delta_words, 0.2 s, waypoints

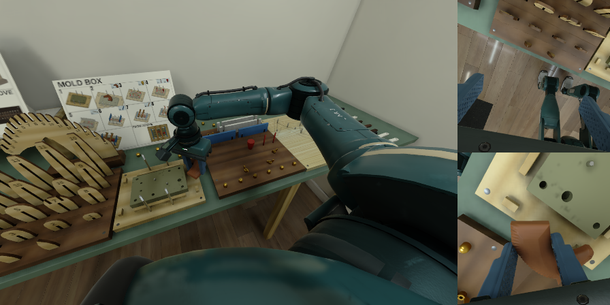R -108 382 333, 1 100 1, -94 1 35, 40. L -490 138 96, 0 100 0, 85 0 52, 110. Base. Head -31 43. Camera 436, 0 68 73, 100 0 0

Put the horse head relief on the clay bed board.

R left 38 near 13 ccw 21 close 10 L right 0 B500500500 E501500
